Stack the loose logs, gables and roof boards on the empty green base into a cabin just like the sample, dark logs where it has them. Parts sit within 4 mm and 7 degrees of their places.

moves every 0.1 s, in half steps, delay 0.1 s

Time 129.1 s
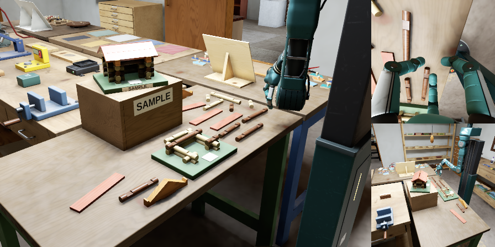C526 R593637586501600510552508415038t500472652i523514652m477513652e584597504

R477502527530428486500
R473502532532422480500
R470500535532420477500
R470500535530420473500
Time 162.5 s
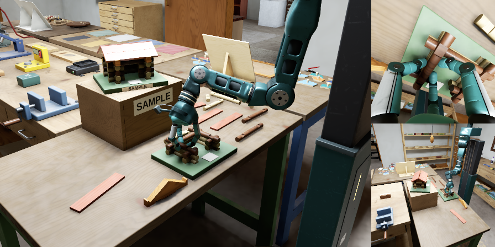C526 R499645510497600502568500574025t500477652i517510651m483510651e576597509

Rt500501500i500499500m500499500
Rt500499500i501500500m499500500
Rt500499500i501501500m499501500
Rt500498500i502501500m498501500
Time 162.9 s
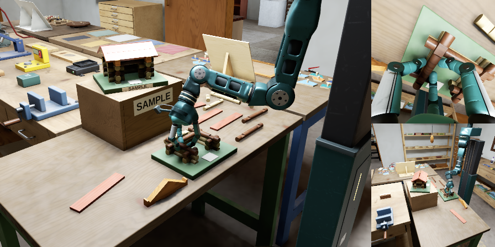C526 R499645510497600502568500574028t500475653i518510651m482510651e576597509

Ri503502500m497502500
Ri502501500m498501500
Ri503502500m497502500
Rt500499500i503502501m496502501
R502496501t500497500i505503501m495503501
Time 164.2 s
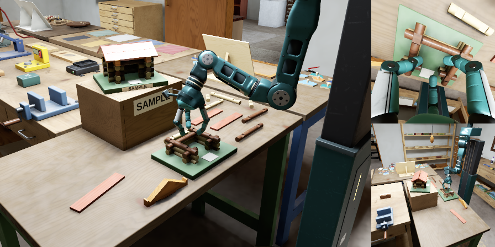C526 R507634522501600502580498560051t500465652i529517652m471517652e579597509

R578492606501550490500t500486500i513507500m487507500
R579498608503552490500
R579500608505552488500
R577500610506552487500
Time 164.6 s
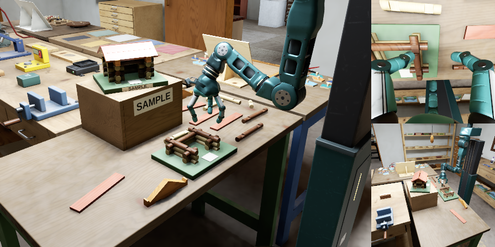C526 R526632547509600500597492521084t500450652i543525652m457525652e583597509

R577500610508552488500
R579500608509552489500
R580500610509550489500
R580502610510550488500
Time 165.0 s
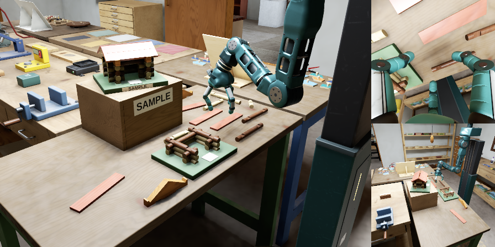C526 R541632567515599500598485487084t500449652i544525652m457525652e582597512

R579500611510552488500
R579500611512552486500
R579502611513550488500
R577504610515548489500
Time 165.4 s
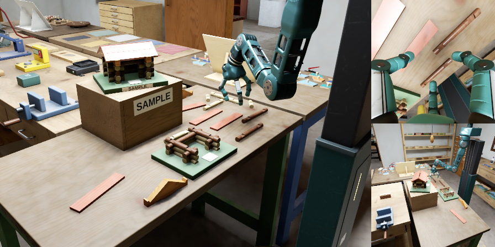C526 R561632594524597498582479446085t500449652i544525652m457525652e580595526

R579508611516550487500
R579518608516550487500
R574526604516546487500
R560536584513536490500
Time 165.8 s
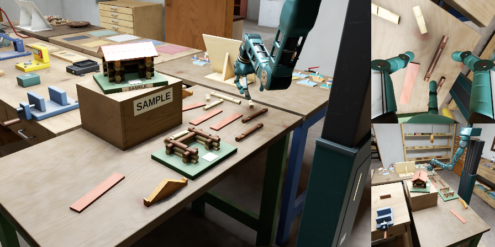C526 R576635614530595498558479421085t500449652i544525652m456525652e580592536

R542544559511524493500
R523542532508512496500
R508532515505506497500
R502518504
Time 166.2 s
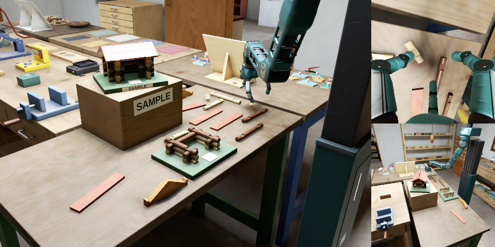C526 R584644625534594497544482412085t500449652i544525652m456525652e580588545

hold
hold
hold
hold
R500506516
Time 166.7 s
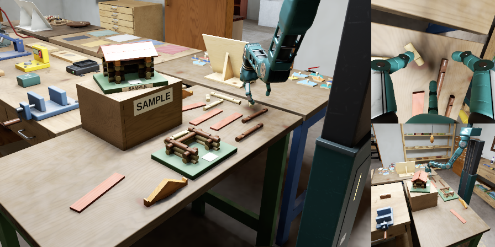C526 R584645625534594498543483411085t500449652i544525652m456525652e580588545

R503512531
R503514534500502500500
R502514528
R502514520
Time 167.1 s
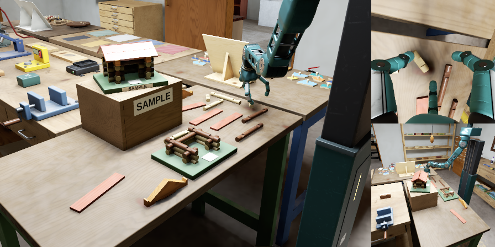C526 R585648631535594498542482411085t500449652i544525652m456525652e580585550

R500516513502500501500
R499524507
R502530501
R500524500
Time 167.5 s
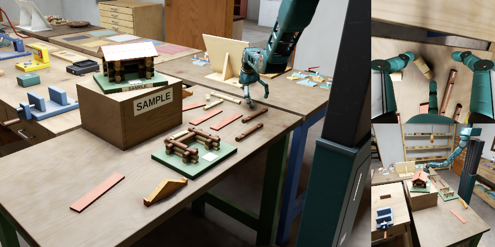C526 R585652633534594498542483411085t500449652i544525652m456525652e580583554

R500516500t500503500i498499500m502499500
Rt500509500i493496500m507496500
Rt500501500i498499500m502499500
Rt500505499i493496499m507496499
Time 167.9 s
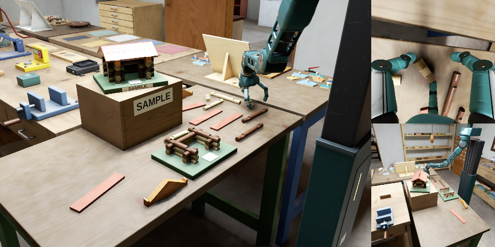C526 R585655633534594498542483411076t500454652i540523652m460523652e580583555

Rt500505499i493496499m507496499
hold
Rt500505500i495497500m505497500
Rt500505500m505497500
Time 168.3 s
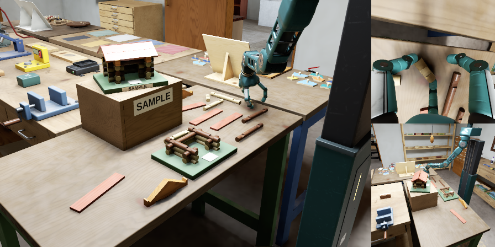C526 R585655633534594498542483411066t500457652i534520652m464521652e580583555

Rt500505500i497498500
Rm506496499
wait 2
R500490500
R500478500
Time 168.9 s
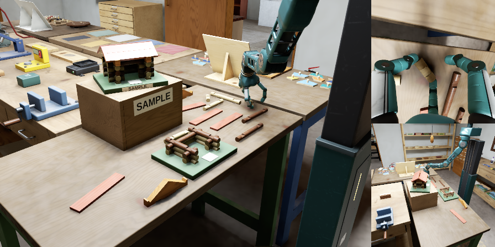C526 R585655633534594498542483411063t500458652i530518652m464521652e580583555

R497462497500498500500
R495448490499494502500
R485438474496484505500
R475434455494472508500
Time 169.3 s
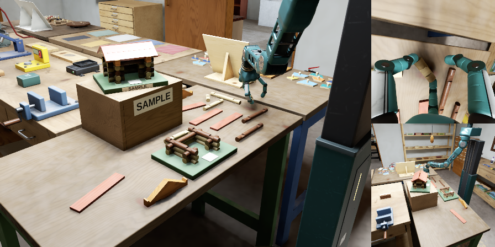C526 R584646632533594499546483413063t500458652i530518652m464521652e580586550

R462440431489458509500
R450452411487444512500
R442468398488434514500
R437480392490430515500
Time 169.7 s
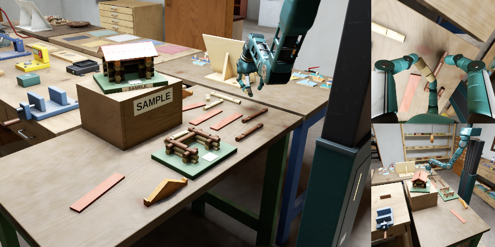C526 R576635619526596503570483431063t500458652i530518652m464521652e581590541

R435490388490426515500
R435498388491426514500
R435502388495426512500
R434502386498424512500
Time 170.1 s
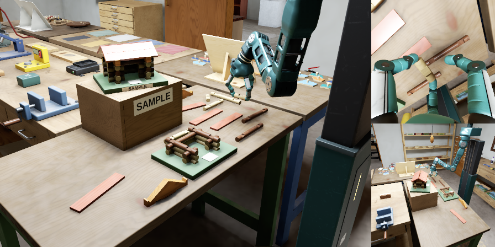C526 R562632595513599509597489477063t500458652i530518652m464521652e582595525

R434502386501424511500
R434502386502426510500
R434502386506426508500
R435502388509426508500
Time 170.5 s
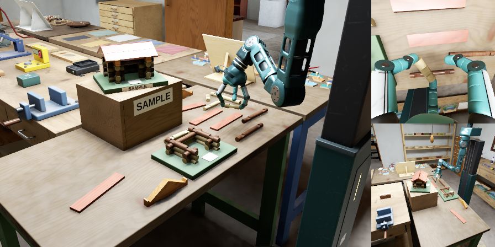C526 R548632571500599514594495533063t500458652i530518652m464521652e584597510

R435504388510426506500
R437504389512428505500
R442506396515432504500
R447510405515438504500
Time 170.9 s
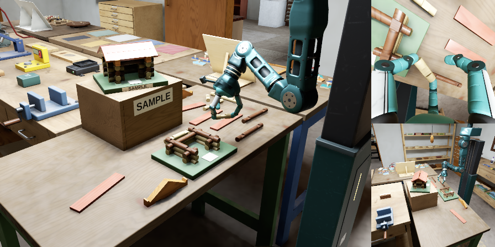C526 R534632547487597520564493577063t500458652i530518652m464521652e591597500

R455512423513450503500
R465512442509462502500
R475514461506474502500
R484514476504484501500
